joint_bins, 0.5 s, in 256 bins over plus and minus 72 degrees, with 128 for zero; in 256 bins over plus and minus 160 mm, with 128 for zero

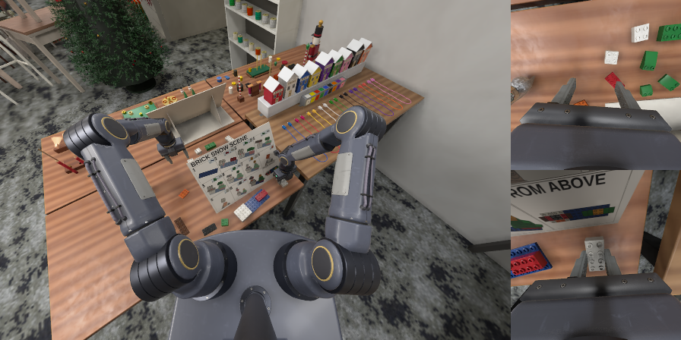R joints 3 64 6 95 -54 32 15, 477 -145 28, 0 0 -100, 55 -84 0, 30. L joints 22 55 1 69 -25 51 17, 560 396 112, 0 0 -100, 41 -91 0, 74. Torso joints 576. Base. Head 0 58. Camera 43 1 835, 53 0 -85, 0 -100 0

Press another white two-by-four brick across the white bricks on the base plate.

110 117 130 148 126 128 147 0 128 128 128 128 128 128 128 172 128 128 128 128 128 128
